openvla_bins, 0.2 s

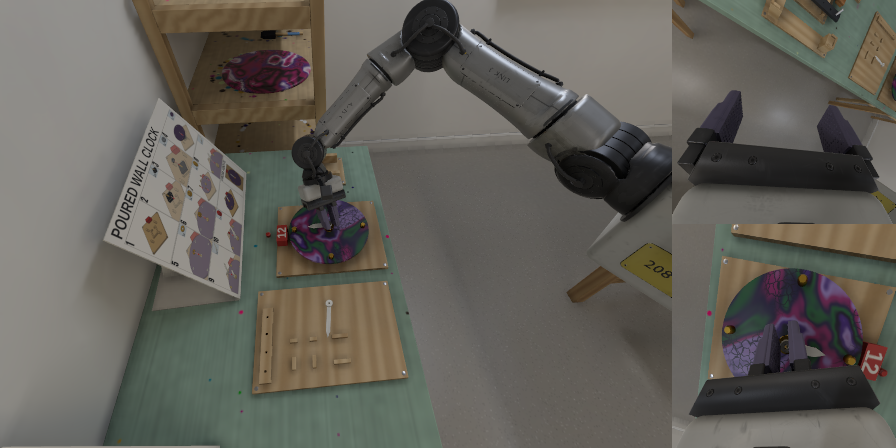R -15 -6 761, 26 91 32, -90 35 -28, 14. L 402 382 191, -59 48 65, -31 -88 37, 94. Base. Camera 659, 1 -62 -79

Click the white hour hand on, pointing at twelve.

128 131 132 128 128 128 0 128 128 128 128 128 128 255 128 128 128
